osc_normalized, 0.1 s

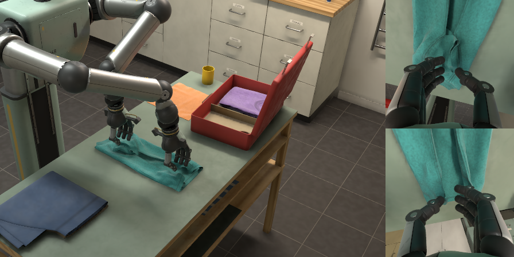R 655 24 66, 13 13 -98, 2 99 14, 20, tips 0 -20 145, 23 18 146, 0 18 147, -23 18 146. L 392 11 69, 0 11 -99, 14 -98 -11, 20, tips 0 20 145, 23 -18 146, 0 -18 146, -23 -18 146. Base. Camera 1437 -1094 1190, -44 69 -58, 82 57 5

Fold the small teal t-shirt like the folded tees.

[-0.002, -0.038, 0.000, 0.000, 0.000, 0.000, 0.68, 0.000, 0.000, 0.000, 0.000, 0.000, 0.000, 0.000, 0.000, 0.000, 0.000, 0.000, 0.000, 0.000, 0.002, 0.000, 0.000, 0.000, 0.000, 0.68, 0.000, 0.000, 0.000, 0.000, 0.000, 0.000, 0.000, 0.000, 0.000, 0.000, 0.000, 0.000, 0.000, 0.040, -0.002]
